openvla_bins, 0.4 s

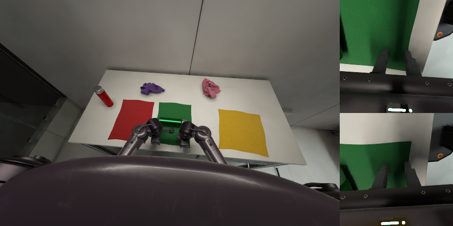R 84 186 751, 0 50 87, -9 86 -50, 32. L -75 170 760, 0 50 87, -9 86 -50, 32. Base. Head 5 60. Camera 1640, 0 -50 -87

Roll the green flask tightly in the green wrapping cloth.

128 129 130 128 128 128 74 128 130 132 128 128 128 73 128 128 128 128 128
